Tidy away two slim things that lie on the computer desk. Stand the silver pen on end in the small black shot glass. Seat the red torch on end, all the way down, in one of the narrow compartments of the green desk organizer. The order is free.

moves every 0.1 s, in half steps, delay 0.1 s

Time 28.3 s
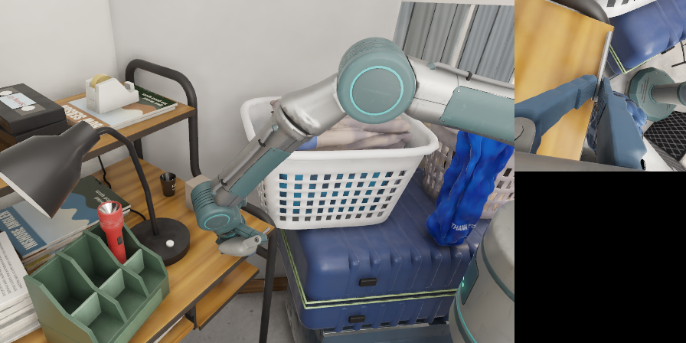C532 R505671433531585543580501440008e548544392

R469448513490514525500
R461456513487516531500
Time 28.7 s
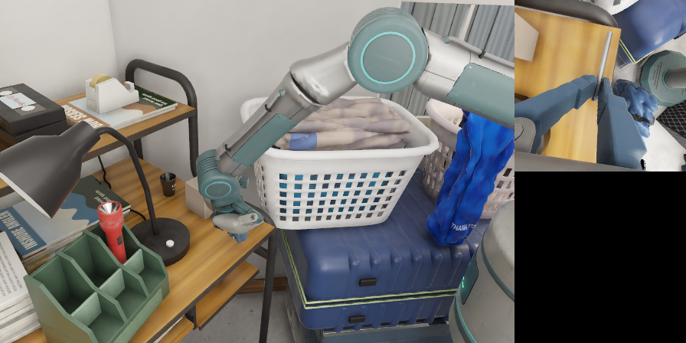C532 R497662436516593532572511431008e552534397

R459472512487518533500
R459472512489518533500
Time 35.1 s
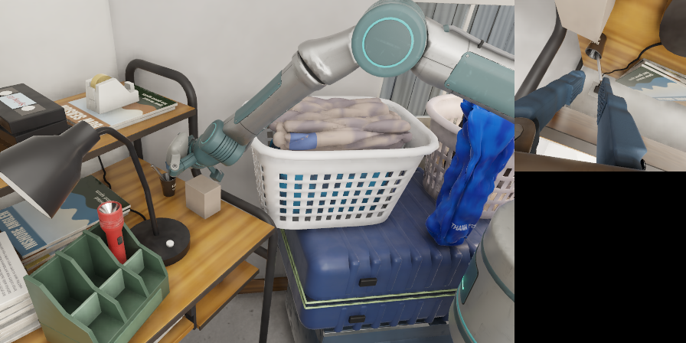C532 R452635469444559558435513425026e555533407

hold
hold
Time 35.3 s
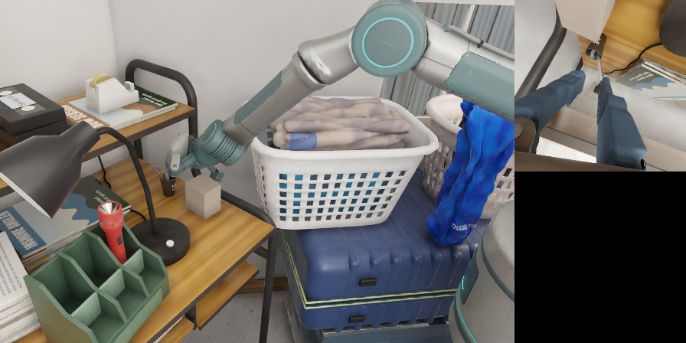C532 R452635469444559558435513425026e555533407

hold
hold
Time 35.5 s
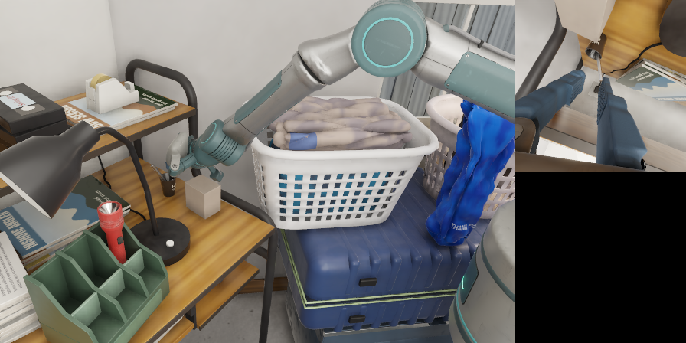C532 R452635469444559558435513425026e555533407

hold
hold
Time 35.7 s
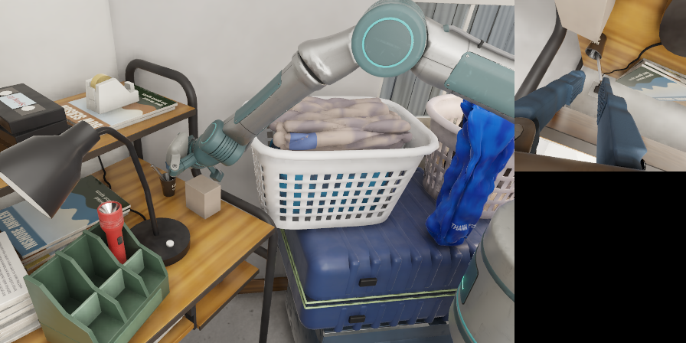C532 R452635469444559558435513425026e555533407

done
